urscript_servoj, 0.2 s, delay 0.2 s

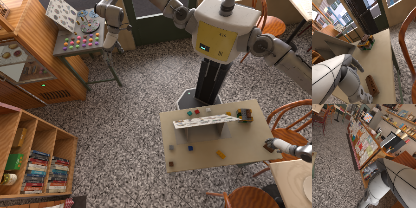R joints 56 112 -48 112 -81 56 -157, 503 -438 555, 0 0 -100, 100 0 0, 104, tips 9 -10 133, 25 112 135, 6 113 135, -11 113 131. L joints 31 80 -110 59 -7 62 10, 288 630 58, 0 0 -100, 19 98 0, 48, tips 11 -7 134, 16 -95 136, 7 -47 80, -11 -43 71. Torso joints 863. Base. Camera 886 225 1268, -32 -34 -88, -58 81 -11
servoj([0.9767, 1.9632, -0.8350, 1.9524, -1.4217, 0.9783, -2.7384]) # right
rq_move(0) # right
set_thumb([0.009, -0.010, 0.133]) # right
set_index([0.025, 0.112, 0.135]) # right
set_middle([0.006, 0.113, 0.135]) # right
set_ring([-0.011, 0.113, 0.131]) # right
servoj([0.5453, 1.3892, -1.9251, 1.0216, -0.1267, 1.0827, 0.1832]) # left
rq_move(138) # left
set_thumb([0.011, -0.007, 0.134]) # left
set_index([0.016, -0.095, 0.136]) # left
set_middle([0.007, -0.047, 0.080]) # left
set_ring([-0.011, -0.043, 0.071]) # left
set_torso([0.863])
set_base([0.000, 0.000, 0.0000])

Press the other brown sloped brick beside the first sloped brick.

set_middle([0.007, 0.113, 0.135]) # right
servoj([0.5220, 1.3465, -1.9205, 0.9686, -0.1084, 1.0905, 0.1699]) # left
set_middle([0.007, -0.047, 0.079]) # left
set_base([0.000, 0.000, -0.0001])
